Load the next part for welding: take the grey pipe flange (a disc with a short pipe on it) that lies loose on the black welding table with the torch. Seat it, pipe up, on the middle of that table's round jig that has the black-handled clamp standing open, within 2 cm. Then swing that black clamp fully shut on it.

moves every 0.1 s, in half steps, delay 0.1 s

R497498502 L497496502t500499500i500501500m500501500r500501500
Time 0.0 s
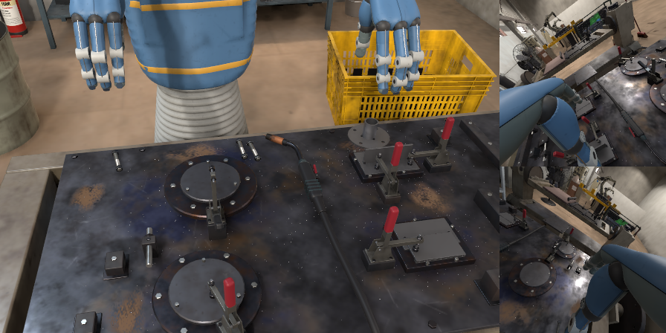C540 R420620498500600500516500401154t526483696i537667699m507668700r478668694e393482612 L576626502500600500484500599154t526517696i537333698m507332700r478331694e557494621

L500500510t500491502i500509501m500509500r500509500
L504508519t500488501i500513501m500512500r500512500
L511522534t500485501i500514500m500512500r500512500
L519536551t500488500i500512500m500512500r500512500
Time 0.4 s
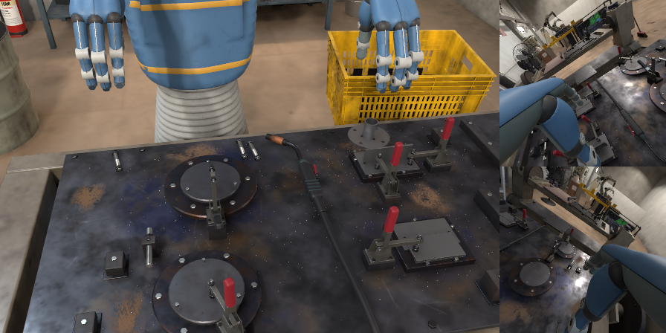C540 R419621498500600500516500401154t526483696i537667699m507668700r478668694e393482612 L576627503500600500484500599137t527506698i537345700m507343699r478342694e557494622

L523548564t500488500i500512500m500512500r500512500
L529556575t500488500i500513500m500512500r500512500
L529560580t500490500i500505500m500512500r500512500
L529562580t500496500i500505500m500505500r500505500
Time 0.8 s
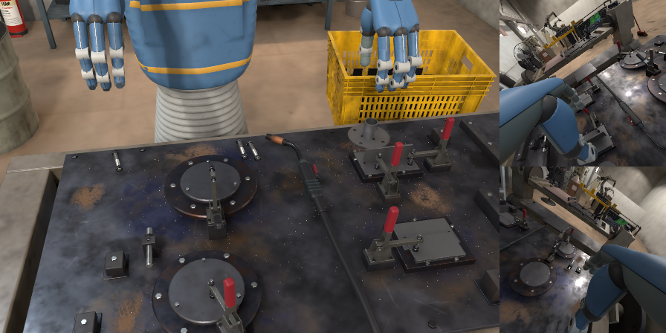C540 R420620498500600500516500401154t526483696i537667699m507668700r478668694e393482611 L581636513500600499484501599105t527490698i537362700m507358699r478357694e562495625

L529564580t500497500i500502500m500504500r500504500
L527566576t500497500i500505500m500501500
L528570574t500499500i500501500m500502500
L525574570t500496500i500503500m500502500
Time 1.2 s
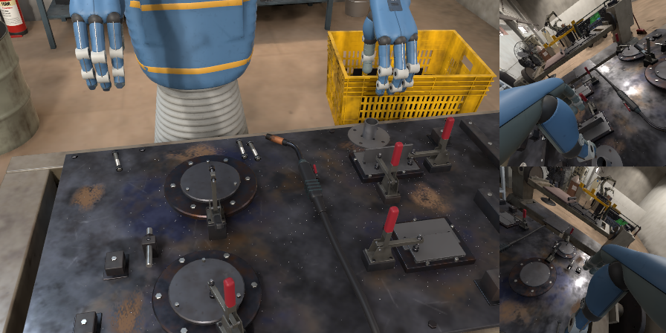C540 R420620498500600500516500401154t526483696i537667699m507668700r478668694e393482611 L586647526500600499484501599096t527486698i537365700m507363700r478363694e571497630

L523580564t499500500i500499500m500501500
L519584558
L517584549t500502500
L512582541
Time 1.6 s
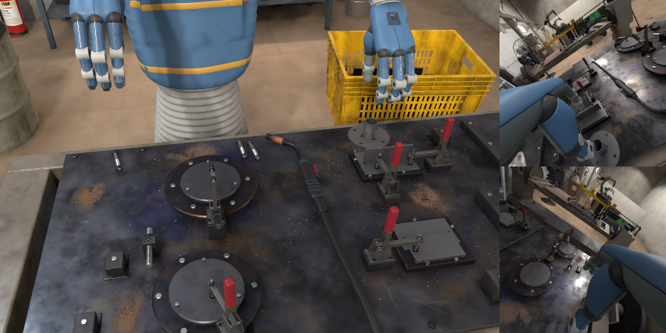C540 R420620498500600500516500401154t526483696i537667699m507668700r478668694e393482611 L590660536500600499484501599095t526485698i537365700m507364700r478363694e580503631

L509574530
L506568523
L503558515
L503550510
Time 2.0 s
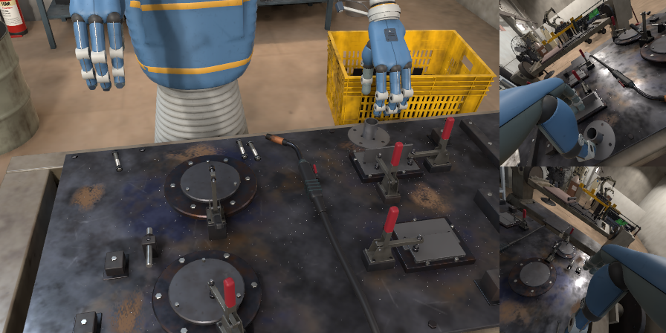C540 R420620498500600500516500401154t526483696i537667699m507668700r478668694e393482611 L592673541500600500484500599096t526486698i537365700m507364700r478363694e587510627

L500538507
L499528506
L498514501
L498506501
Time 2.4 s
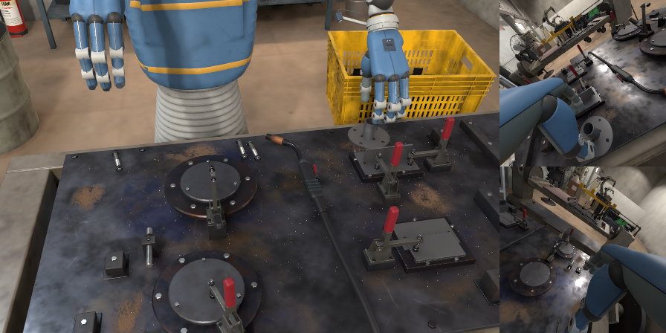C540 R420620498500600500516500401154t526483696i537667699m507668700r478668694e393482611 L592680542500600500484500599096t526486698i537365700m507364700r478363694e590516623

hold
hold
L497496502
hold
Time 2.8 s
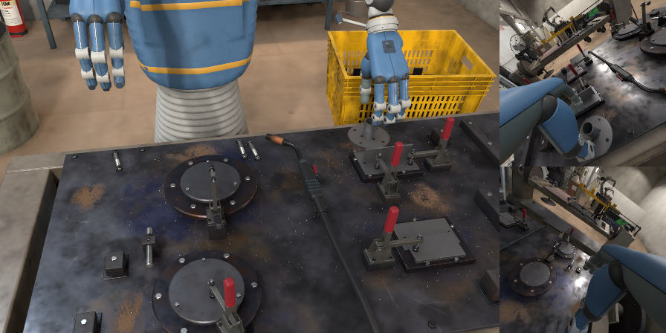C540 R420620498500600500516500401154t526483696i537667699m507668700r478668694e393482611 L592681542500600500484500599096t526486698i537365700m507364700r478363694e591517623

hold
hold
L497494502
L497492502
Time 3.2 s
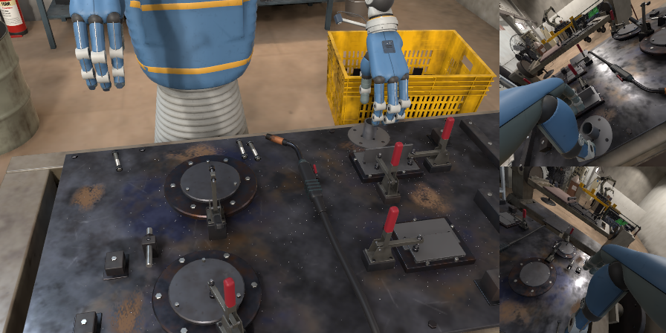C540 R420620498500600500516500401154t526483696i537667699m507668700r478668694e393482611 L592681542500600500484500599096t526486698i537365700m507364700r478363694e590517623

hold
hold
hold
hold
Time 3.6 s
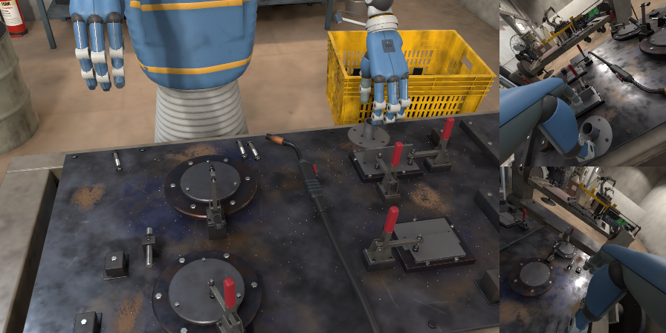C540 R420620498500600500516500401154t526483696i537667699m507668700r478668694e393482611 L592681542500600500484500599096t526486698i537365700m507364700r478363694e590516623

L498516501t500493500i500508500m500508500r500508500
L498536501t500488500i500512500m500512500r500512500
L500556503t500489500i500512500m500512500r500512500
L500564503497500500500t500490500i500512500m500512500r500512500
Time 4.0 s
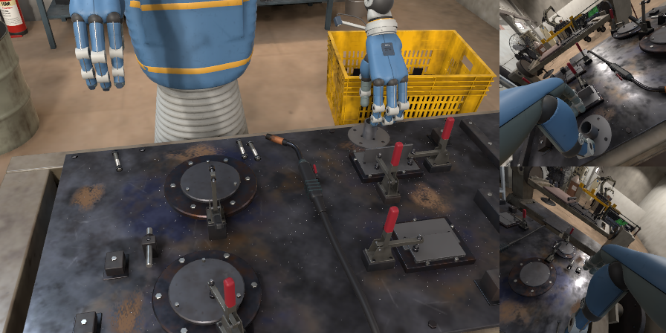C540 R419620498500600500516500401154t526483696i537667699m507668700r478668694e393482611 L592684542500600501484499599078t527477698i537374700m507374700r478373694e591518621

L500560503t500491500i500505500m500505500r500505500
L500552503t500493500i500505500m500505500r500505500
L498538501t500497499i500504499r500503500
L498528501t500499500i500502500
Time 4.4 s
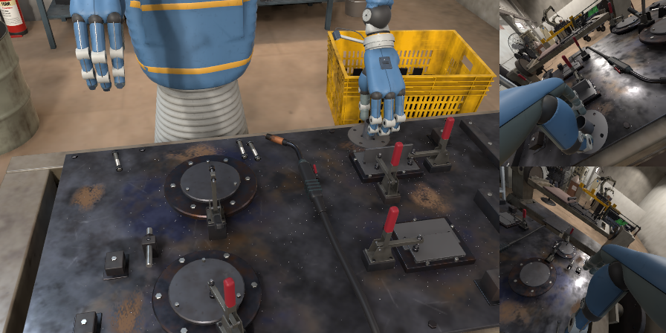C540 R420620498500600500516500401154t526483696i537667699m507668700r478668694e393482611 L593695542500600500484500599059t527467698i537383700m507383700r478382694e595526616

Lt500496500i500502500m500501500
L498506501t500489498i500505499m500503499
Lt499500500i500499500m499500500
Lt500499500i500502500m500504500r500504500
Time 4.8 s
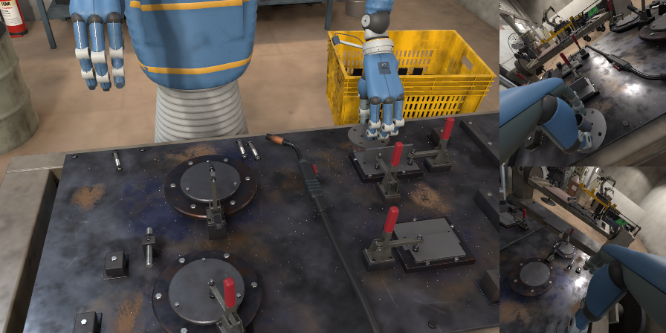C540 R420620498500600500516500401154t526483696i537667699m507668700r478668694e393482611 L593698541500600500484500599048t527460697i537388699m507385699r478383694e596530614

Lt500493501i500509501m500511500r500512500
Lm500512500r500512500
Lt500490500i500511500m500511500r500511500
Lt500501499i500500499m500498499r500502500
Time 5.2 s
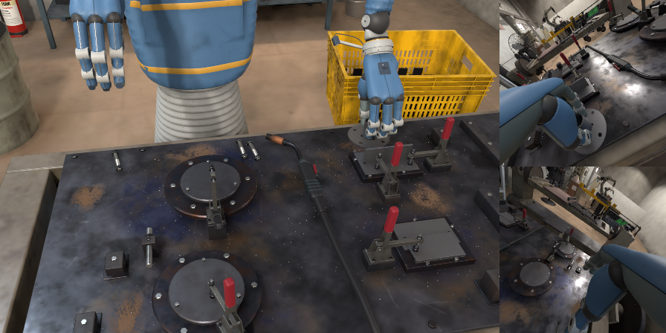C540 R420620498500600500516500401154t526483696i537667699m507668700r478668694e393482611 L593698541500600499484501599035t527455698i537394700m507395700r478395694e596530614

Lt501492497i500504498m500500498
Lt502481494i500509496m500503497
Lt502478494i500513496m500506498
Lt501484496i500511497r500501500
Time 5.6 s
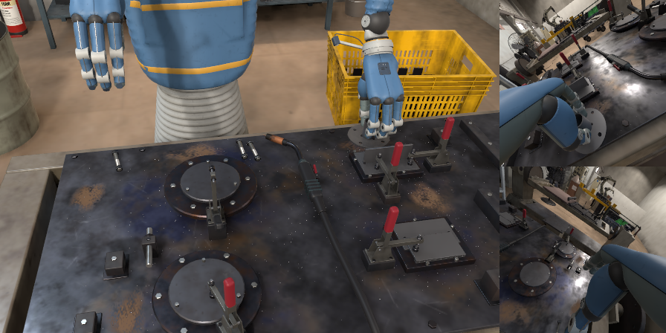C540 R420620498500600500516500401154t526483696i537667699m507668700r478668694e393482611 L593698542500600499484501599033t527453696i537394699m507394698r478396694e596530614

Lt501487497i499510498m501505499r500502500
hold
hold
hold
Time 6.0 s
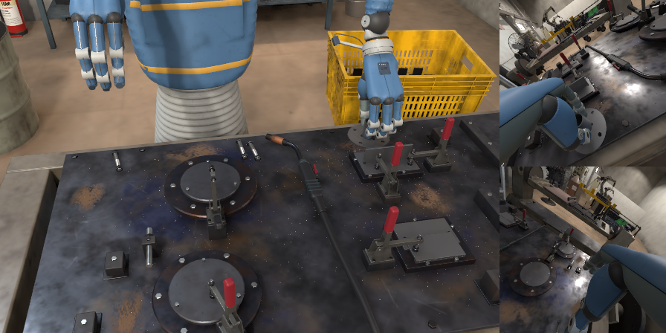C540 R420620498500600500516500401154t526483696i537667699m507668700r478668694e393482611 L593698541500600499484501599033t527453697i537395699m507394699r478398694e596530614

R497500495500502497500 L497472502
R498502487501504492500 L497446502500502500500
R497508475502508489500 L493408497500504500500t501484496i500511497m500506498r500501500
R495510469504510485500 L484374492500506500500t501481495i500513497
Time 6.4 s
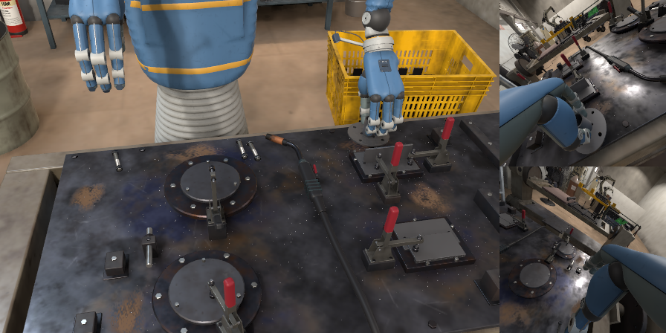C540 R420621497502600501515501401154t526483696i537667699m507668700r478668694e392483610 L593695542500600499485501599033t527453697i537395699m507394699r478398694e596528615

R496514463503512483500 L465362481502508499500t502479494i500514496m500507498
R497514458503514483500 L445366470502508499500t502478494i499515496m500508498
R497516458503514483500 L418392457502508499500t502477494i499516496m501509498r500501500
R499516457503512483500 L400418446502508499500m501509497
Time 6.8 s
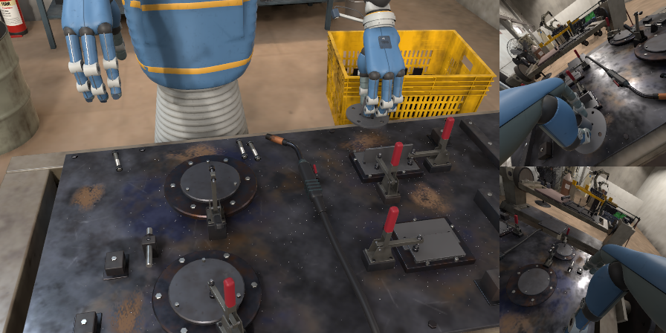C540 R420624491511599503508502400154t526483696i537667699m507668700r478668694e387485603 L587675539500600499488501599032t527452697i537395699m507395699r478399694e589514624

R499516457503512483500 L386448439502508499500
R499516457502512482500 L377468433499508498500
R499514457502514482500 L372482434500508500500
R498514460502514482500 L371488432498508501500
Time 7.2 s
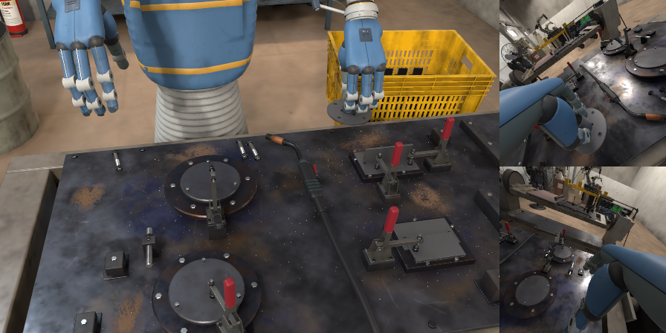C540 R421627483520598505501505400154t526483696i537667699m507668700r478668694e382489594 L569667528501600500492500600032t527453697i537395700m507395700r478400694e572505616

R498514460501514484500 L371490432498508501500
R498514460501512484500 L372492434498508501500
R498516460503512483500 L371490432497508500500
R498516460502512482500 L371490432497508500500t502478494i499515496r500501500
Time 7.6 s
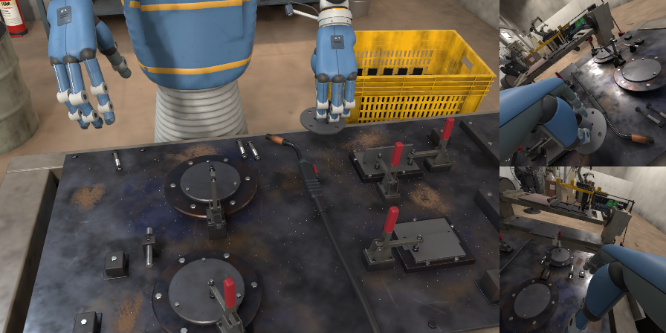C540 R422629476530595505495507400154t526483696i537667699m507668700r478668694e377493587 L548667517501600501496499600032t527453697i537395700m507395700r478400694e554504604

R497516458502514482500 L369490433496508501500
R498516460502514482500 L371492432497508502500
R500516458503514483500 L372492434497508502500
R501516460503512483500 L374492432498508501500
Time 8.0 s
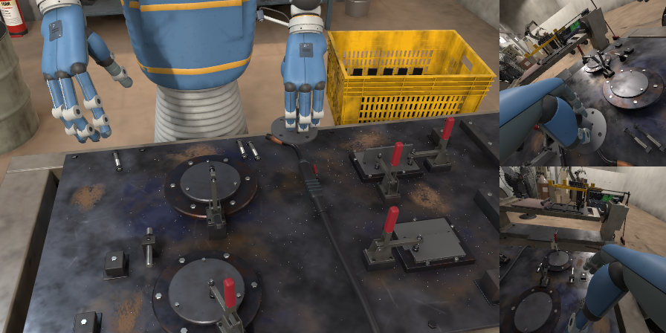C540 R422632468539592505488510401154t526483696i537667699m507668700r478668694e371498580 L527667506501600501501499600032t527453697i537395700m507395700r478400694e536506595

R501516460503512483500 L374492432498508501500
R501516460502514482500 L374490432496508501500
R500514458502514482500 L374490432496506501500t502479494i500514496
R501516460501514484500 L376492436496506501500
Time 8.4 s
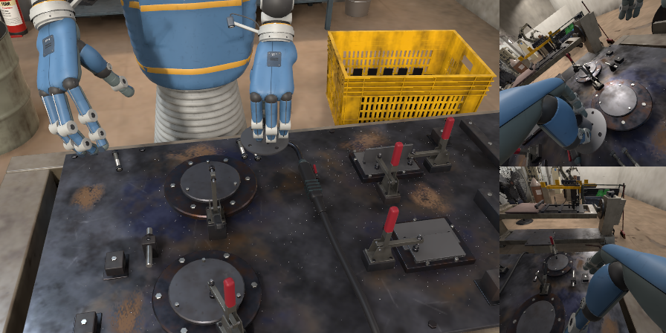C540 R422636461548587504483514403154t526483696i537667699m507668700r478668694e366503573 L506667495501600502505498600032t527453697i537395700m507395700r478400694e519509589

R502514462501514484500 L383494436496506501500
R502514464503514483500 L388498439496508501500
R502512469503514483500 L400506446496508501500
R502510474503514483500 L412514452496508501500
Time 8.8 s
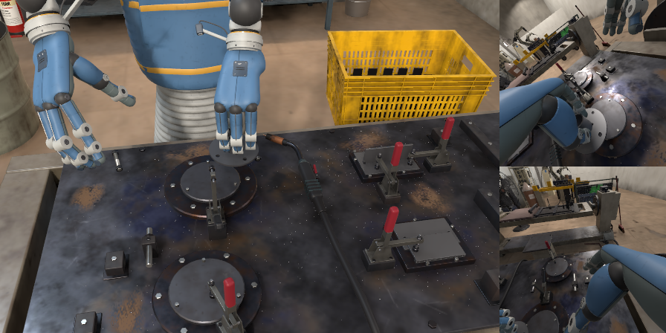C540 R423638454556582502477519404154t526483696i537667699m507668700r478668694e362509567 L486668484501600502509498600032t527453697i538395700m507395700r478400694e503515586

R502508482501512484500 L429524462
R504504488501510487500 L446532469496506501500
R500500493 L467536481
R502498499 L485538489
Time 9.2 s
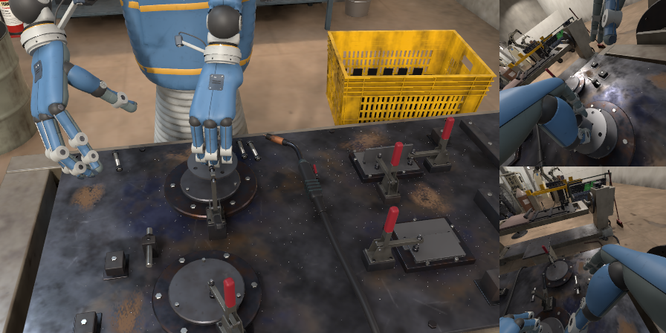C540 R423640450563577500473522406154t526483696i537667698m507668700r478668694e357514564 L473673478501600502512498599032t527453697i538395700m507395700r478400694e493523582

L498532497
L504524499
L506510501497498502500
L503500500
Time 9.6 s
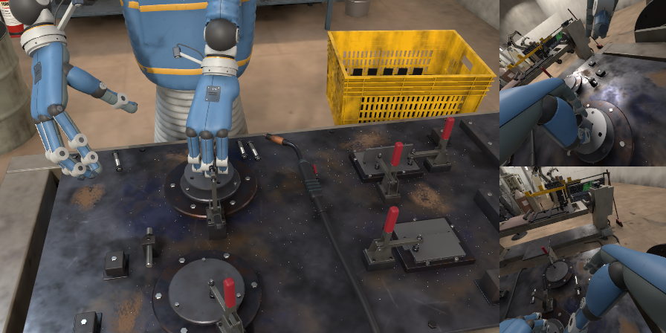C540 R423640450564577499472522407154t526483696i537667699m507668700r478668694e356515564 L472680476501600501513499599032t527453697i538395700m507395700r478400694e492528578

hold
hold
hold
hold
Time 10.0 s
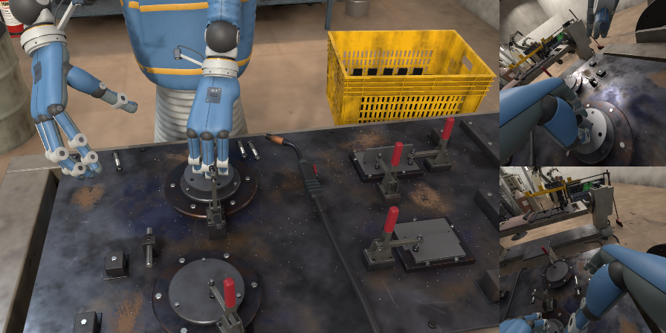C540 R423640450564577499472522407154t526483696i537667699m507668700r478668694e356515564 L472680476500600500512500599032t527453697i538395700m507395700r478400694e492529578

hold
hold
R503492505 L505492504
L507492503
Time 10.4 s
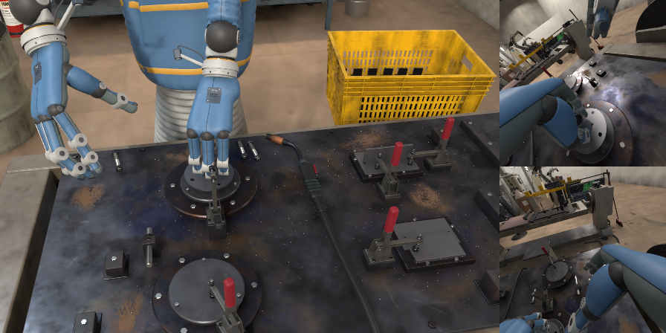C540 R423640450564577499472522407154t526483696i537667699m507668700r478668694e356515564 L472680476500600500512500599032t527453697i538395700m507395700r478400694e492529578

R503492505
hold
hold
hold
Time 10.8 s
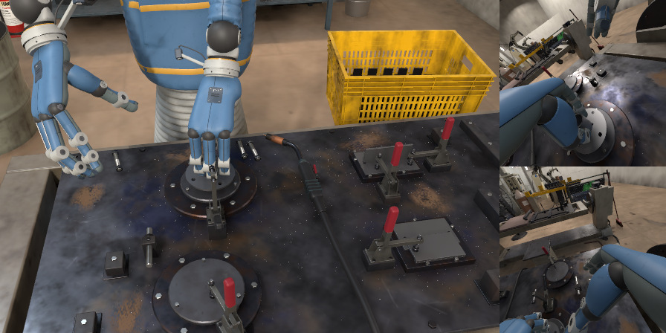C540 R424640450564577499472522407154t526483696i537667699m507668700r478668694e357514564 L473680476500600500512500599032t527453697i538395700m507395700r478400694e493529578

L501494504
L499496506498500497500
L499500506495500493500
L499504506
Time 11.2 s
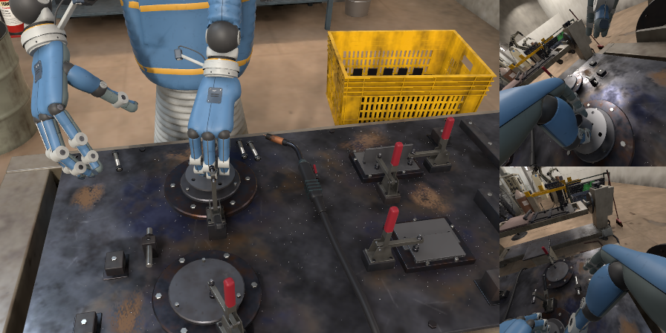C540 R424640450564577499472522407154t526483696i537667699m507668700r478668694e357514564 L473681476501600500512500599032t527453697i538395700m507395700r478400694e492529578

L499506506
L501508504
L502508503
L504508502
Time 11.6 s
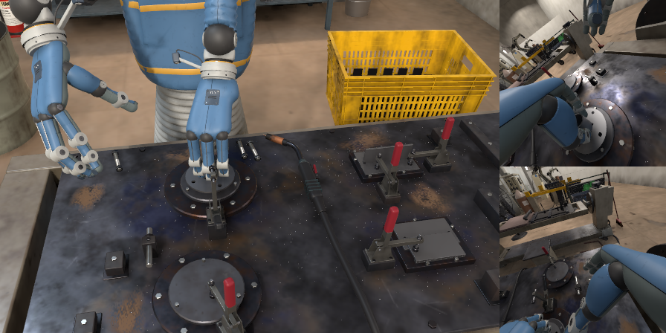C540 R424640450564577499472522407154t526483696i537667699m507668700r478668694e357514564 L472683477503600498512501599032t527453697i538395700m507395700r478400694e488530578

L501508502
L501506502
hold
hold
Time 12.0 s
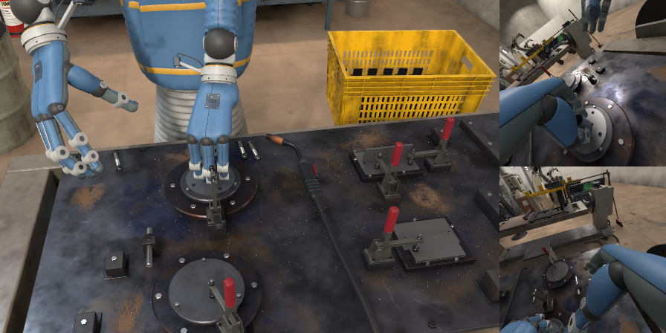C540 R424640450564577499472522407154t526483696i537667699m507668700r478668694e357514564 L472685477503600498512501599032t527453697i538395700m507395699r478400694e488532577

hold
hold
R520498493501506492500 Lt501481495i499513496m500508497
R540500484505514482500 L502498503t501491498i499506499m500504499
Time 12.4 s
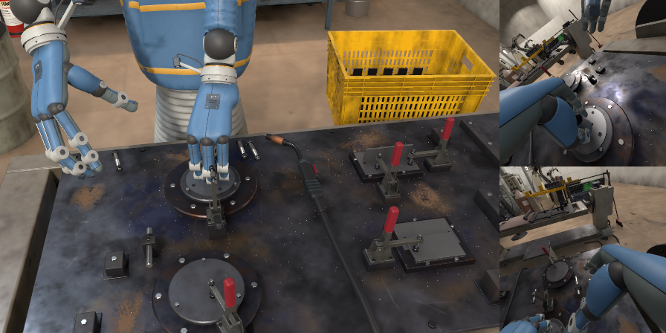C540 R424640450564577499472522407154t526483696i537667699m507668700r478668694e357514564 L472685476503600498512501599032t527453697i538395700m507395699r478400694e488532577

R559502473508520473500 Lt500501500i500499500m500499500
R569502466509526467500 Lt500502500i500498500m500498500r500498500
R573504461508528463500 Lt500502500i500497500m500497500r500496500
R574504460508530460500 Lt500503500i500496500m500496500r500495500
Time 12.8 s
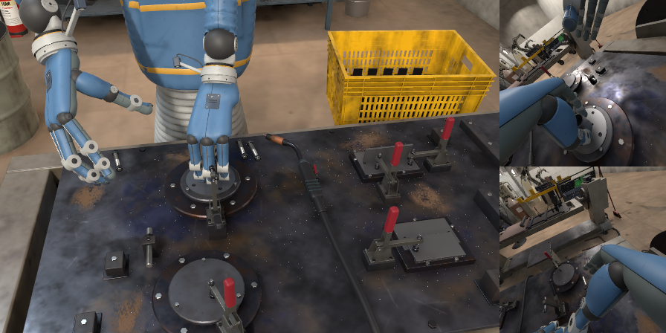C540 R433640445574567495466531411154t526483696i537667698m507668700r478668694e357519560 L472685476503600498512502599036t527455698i538393700m507393700r478399694e488532577

R573506461508530460500 L501496504t500510500i500491500m500491500r500486500
R571506462508530460500 L501492504t500506500i500497500m500497500r500491500
R569508463508530460500 L501474504t500511500i500491500m500491500r500487500
R569508463508530460500 L502452503t500515500i500485500m500485500r500484500
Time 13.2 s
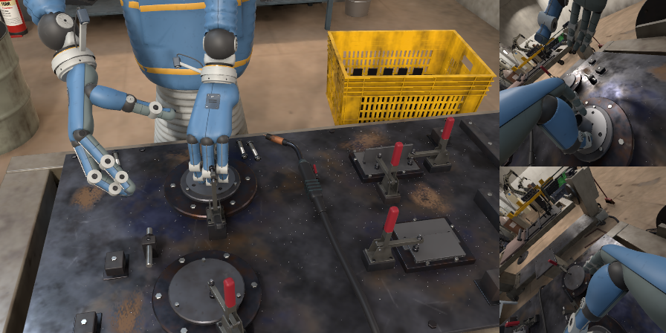C540 R446641437586550485460544420154t526483696i537667698m507668700r478668694e355529553 L472685477503600498512502599050t527463698i538387700m507387700r478387694e488532577

R568510464508530460500 L506420505t500519501i499482500m500481500r500483500
R565510464508532460500 L514394512r500487500
R563514465508530460500 L531386527
R563514465510530459500 L554394545
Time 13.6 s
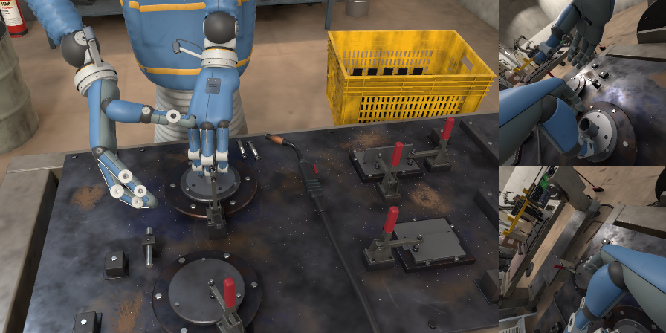C540 R458642430591532472459557429154t526483696i537667698m507668700r478668694e352543547 L474673477503600497512503599088t527482698i537368700m507367700r478368694e488525582

R560520467510530459500 L577422563
R559526468510530459500 L593450576
R552538470508532460500 L602476585
R542548473508530460500 L607488589
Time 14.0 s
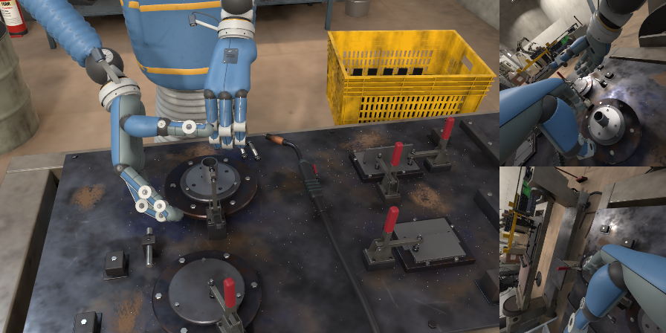C540 R468645423590514459462570440154t526483696i537667698m507668700r478668694e351562541 L486660487504600496512503599090t527483699i537368700m507367700r478367694e498511590

R527560479507526465500 L608494590
R515566490505520472500 L608496590
R517564500 L605496590
R530554508 L604496588
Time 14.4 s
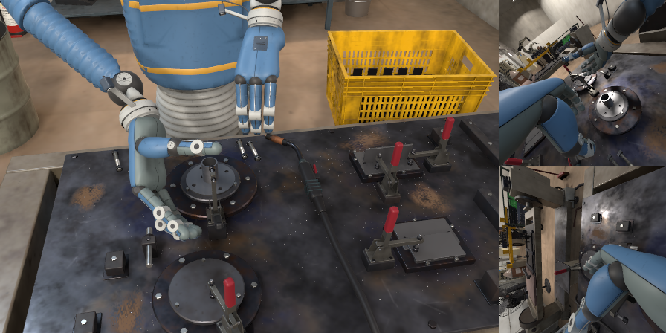C540 R473654419585500447467579448154t526483696i537667698m507668700r478668694e352585538 L503659501503600496513504599090t527483699i537368700m507367700r478367694e515503596

R550536511499504496500 L595496580
R562518515 L583498569506500501500
R564500518 L563498551
R558488523497498502500 L545498536
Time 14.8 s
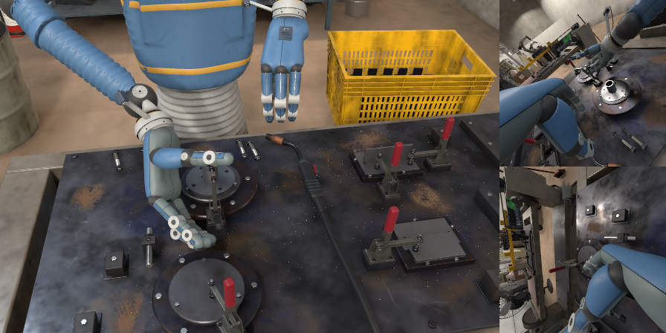C540 R480660420584498446469580448154t526483696i537667698m507668700r478668694e356596537 L518659513502600496513503599090t527483699i537368700m507367700r478367694e531499602

R541480530490490510500 L526498523
R527476538480482517500
R514474541473474521500 L502498506502500499500
R510472545469470522500
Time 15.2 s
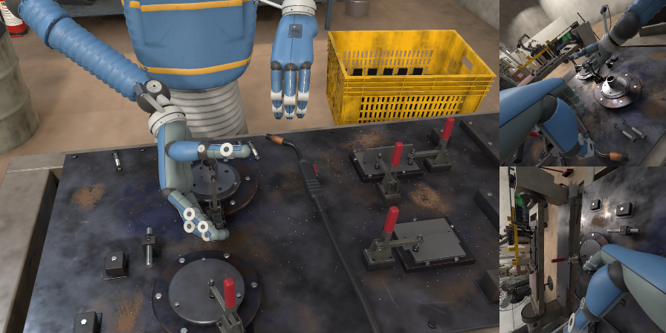C540 R487658425587500450467574441154t526483696i537667698m507668700r478670693e360595536 L523659517502600498513502599090t527483699i537368700m507367700r478367694e538498605

R508472546470470524500
R506474547470470524500r500498501
R505478548470470524500
R501482550470470524500r501497501
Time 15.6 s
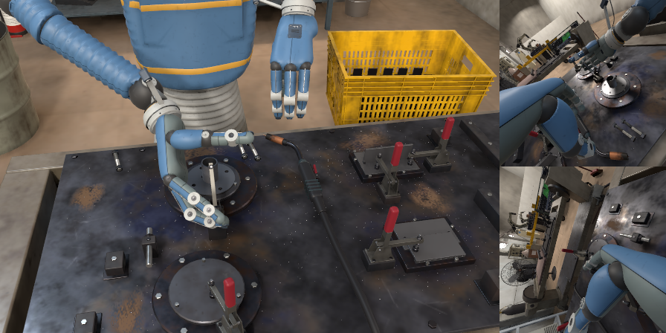C540 R489654432594505465469557424154t526483696i537667698m507668700r478670693e355593537 L523659517502600498513502599090t527483699i537368700m507367700r478367694e538498605

R500486552469470522500
R498486553469470522500
R496490554469470522500
R495494555470470524500
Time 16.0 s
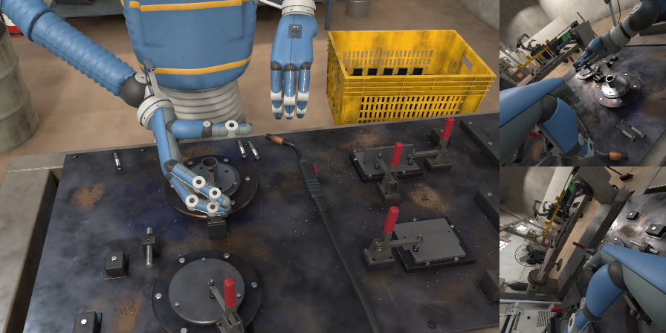C540 R489653441597514480476539411154t526483696i537667698m507668700r478669694e349591538 L523659517502600498513502599090t527483699i537368700m507367700r478367694e538498605

R493498556470470524500
R490500556470470524500
R489504554470470524500
R488508555470470524500
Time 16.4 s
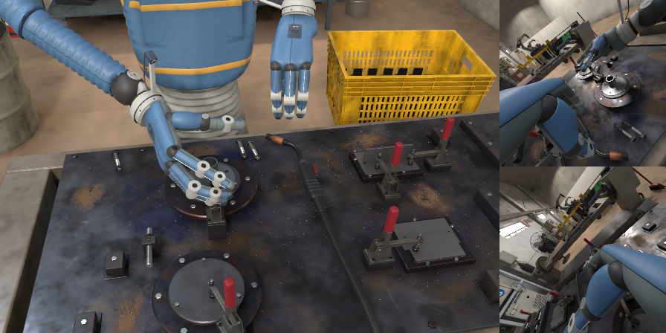C540 R488654451597525492487520403154t526483696i537667698m507668700r478668694e343590540 L523659517502600498513502599090t527483699i537368700m507367700r478367694e538498605

R486510554470470524500
R486512554471470521500r500499500
R486510549476476517500
R490508544482482513500
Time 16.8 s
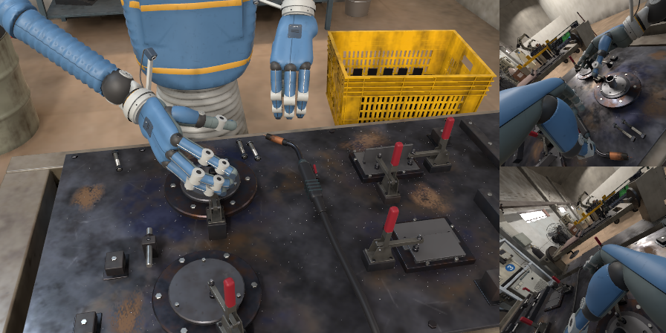C540 R486657460593538503502501400154t526482696i537667698m507668700r478670693e337590542 L523659517502600498513502599090t527483699i537368700m507367700r478367694e538498605

R490502541
R494498543r500493502
R496496547m501494502r501491503
R496494547m501490502r501488504 L499494506
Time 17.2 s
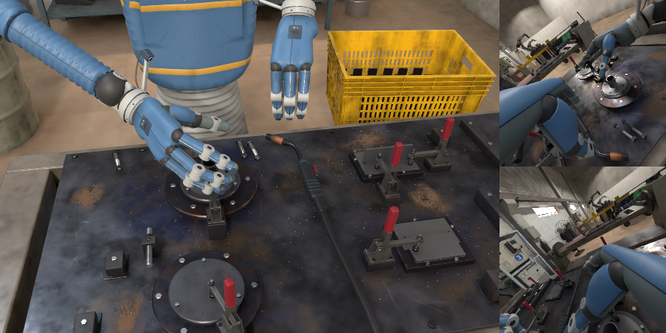C540 R484658463591542508510496401154t526482696i537667698m506676697r477677691e333593543 L523659516502600498513501599090t527483699i537368700m507367700r478367694e538498605

R500494544m502486503r502484505
R502496540m502484504r502482505
Rm502487503r502480505
R506498530m502485503r503478506
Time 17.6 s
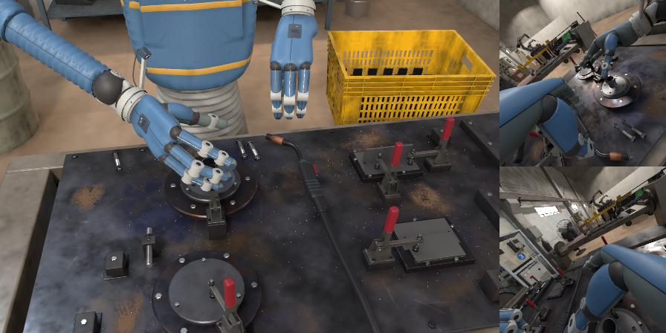C540 R483658466591542509512495401154t526482696i537667698m506675698r476678690e330594544 L523659517502600498513502599090t527483699i537368700m507367700r478367694e538498605

Rm502484503r503476506
Rm502483504r503475507
Rm502483504r503473507
Rm501483504r503472507
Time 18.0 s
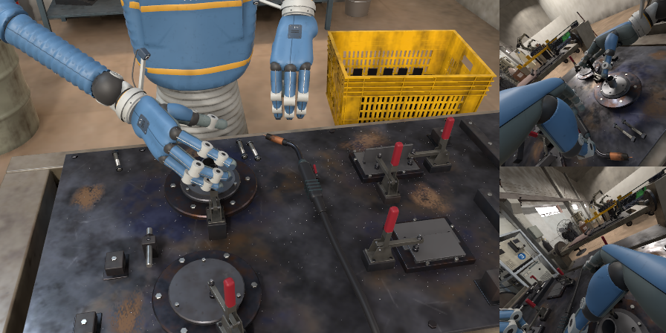C540 R483658465590542509512495401154t526482696i537667698m507672698r477677691e330595545 L523659516502600498513501599090t527483699i537368700m507367700r478367694e538498606

Rm501483503r503471506 L499494506
Rm501483503r503470506
Rm501483503r503469506
Rm501483503r503469506
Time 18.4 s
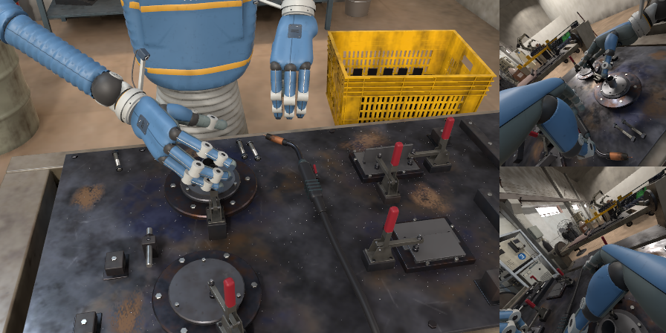C540 R483658465590542509512495401154t526482696i537667698m507670699r477675692e330595545 L523659517502600498513502599090t527483699i537368700m507367700r478367694e538497606

Rm501483503r503468506
Rr503467506
Rr503466506
Rr504465506
